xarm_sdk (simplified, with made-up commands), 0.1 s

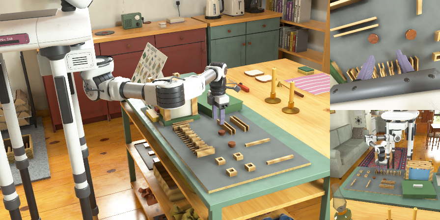R 727 -20 111, 0 1 -100, 14 -99 -1, 52. Base. Camera 236 -1453 807, 16 91 -39, 98 -21 -7
arm.set_servo_cartesian([727.2, -20.0, 111.3, -179.7, -0.2, 7.9])
arm.set_gripper_position(404)
base.move(0.0, 0.0, 0.0)

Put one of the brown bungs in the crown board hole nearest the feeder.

arm.set_servo_cartesian([743.9, -66.4, 84.3, -179.9, -0.3, 7.9])
base.move(-0.2, -0.1, 0.0)
